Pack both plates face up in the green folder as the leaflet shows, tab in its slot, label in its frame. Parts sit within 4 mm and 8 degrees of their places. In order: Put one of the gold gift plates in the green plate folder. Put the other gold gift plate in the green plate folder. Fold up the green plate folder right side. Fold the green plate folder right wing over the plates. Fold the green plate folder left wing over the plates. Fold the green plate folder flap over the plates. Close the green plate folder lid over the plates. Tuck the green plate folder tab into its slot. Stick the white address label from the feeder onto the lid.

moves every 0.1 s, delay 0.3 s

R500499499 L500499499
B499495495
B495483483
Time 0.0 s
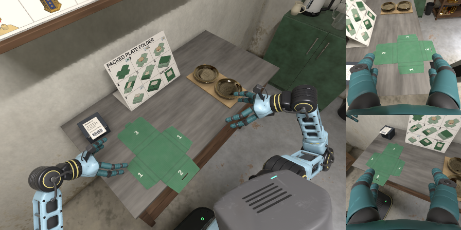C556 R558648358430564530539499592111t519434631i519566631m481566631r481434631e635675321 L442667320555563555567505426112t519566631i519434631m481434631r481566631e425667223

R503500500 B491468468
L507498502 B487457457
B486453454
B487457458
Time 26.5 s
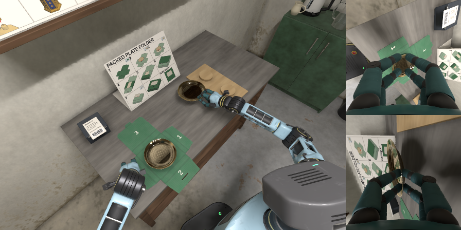C556 R538711423432544558534590472000t518491630i519503629m481503629r481492630e637695348 L459683310482588544467453582007t519511631i519489631m481488631r481511631e444666221

R472501442500479500500e500496503
R473502444500480501500
R473503445500480501500
R474503446500481501500
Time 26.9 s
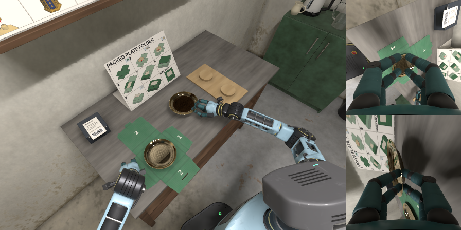C556 R528711404420544541540590480000t518491630i519503629m481503629r481492630e640694347 L459683310482588544467453582007t519511631i519489631m481488631r481511631e444666221

R473503445500480501500
R474503446500481500500
R474503446500481500500
R474503446500481500500
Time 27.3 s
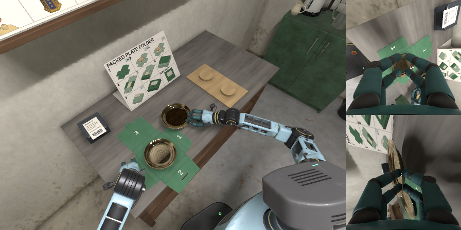C556 R519712387413544524543590489000t518491630i519503629m481503629r481492630e639694348 L459683310482588544467453582007t519511631i519489631m481488631r481511631e444666221

R474504446500481501500
R474503446499481501500
R474503446500481501500
R475503449500482500500
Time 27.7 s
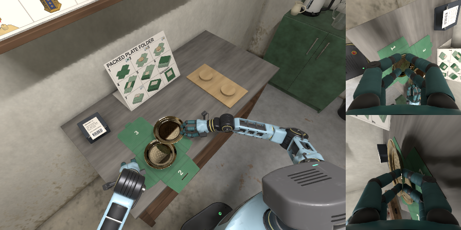C556 R510714370411545506544590498000t518491630i519503629m481503629r481492630e634696349 L459683310482588544467453582007t519511631i519489631m481488631r481511631e444666221

R482502462500487500500
hold
hold
L502499499
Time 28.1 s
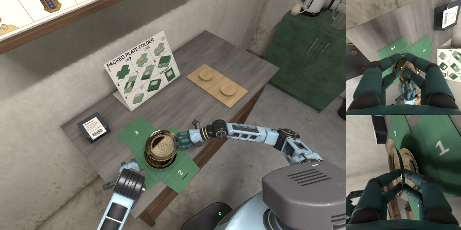C556 R501715354411544488544590506000t518491630i519503629m481503629r481492630e627698349 L459683310482588544467453582007t519511631i519489631m481488631r481511631e444666221

R501499499500499501500
hold
hold
hold
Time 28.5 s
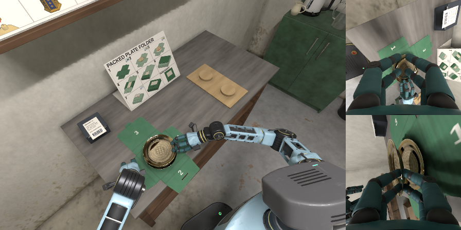C556 R500715350412545484544590508000t518491630i519503629m481503629r481492630e624699350 L459683310482588544467453582007t519511631i519489631m481488631r481511631e444666221

R501505499500500497500 L508513516498507500500
R501510499501500493500 L515526532496513499500
R500514499502500489500 L522538547494519499500
R500514500502500487500 L524542553493521499500
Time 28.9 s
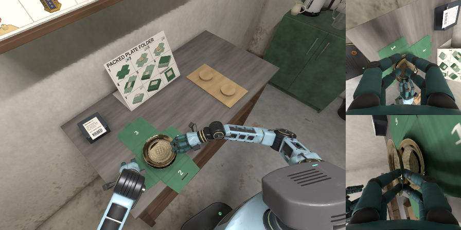C556 R499715350412544484543590508000t518491630i519503629m481503629r481492630e624699350 L459683310482588544467453582007t519511631i519489631m481488631r481511631e444666221

R500512499503500486500 L526543555493521499500
R500509498503500486500 L527543554494521499500
R501505498502500489500 L526543552494521500500
R501503499 L524543548495520500500
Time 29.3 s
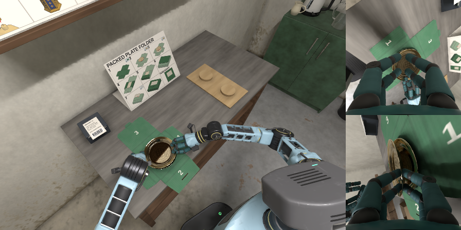C556 R499720350417554484553584510000t518491630i519503629m481503629r481492630e621698351 L465694324492591540483459590007t519511631i519489631m481488631r481511631e444675235

R501501499501500497500 L521540542496517500500
L517538533497514500500
L512534523498509500500
L508532513499506500500
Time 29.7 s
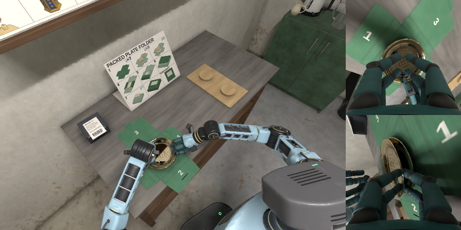C556 R499722350424563486562577511000t518491630i519503629m481503629r481492630e617697352 L473708340501594534503466594007t519511631i519489631m481488631r481511631e449683252

R500499499500500499500 L504530507
L502527502
L501519500
hold
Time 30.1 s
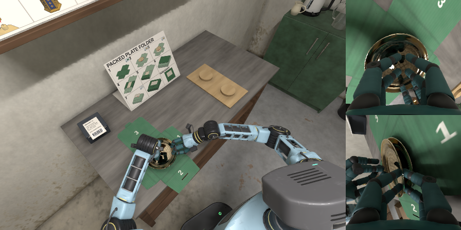C556 R499722350424564486563577512000t518491630i519503629m481503629r481492630e617696352 L476719347505595530513469594007t519511631i519489631m481488631r481511631e453686260

R500498499 Lm500497502
L501506500m500494503
Ri499474483m499474481 Lm500492505
Li500498501m500491505
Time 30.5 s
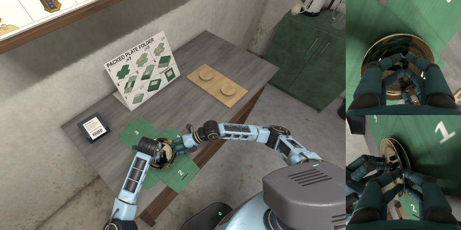C556 R500723350425564486563576511000t518492629i519503629m481504629r481492630e617696352 L477723347505595531514469594006t519511631i519490631m481494628r481511631e453688259

Rt501513493i500480488m500480487r500523486 Lm500490505
Rt500504498i500493496m500492496r500508496 Li500497502m500488506
R500496499t500499500i500501500m500501500r500499500 Lm500487506
R502496499t500497500i500502500m500502500r500497500 Lm500486507
R504496500 Lm500485506
R509500501t500499500 Li500496501m500484506
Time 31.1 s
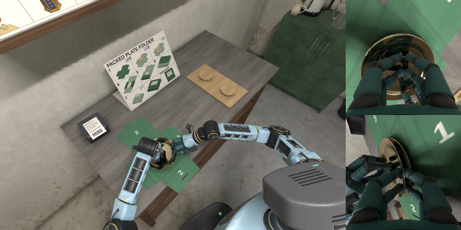C556 R500723350425565486564576511000t518492629i519505630m481505630r481493630e617696352 L477724348505595531514469594005t519511631i519490630m481495628r481511631e454688259

R513503502t500501500i500497498 Lm500483506
R516504503m500497498 Lm500481506
R517504503 Lm500481506
R520498504i500498499 L500503499m500482505
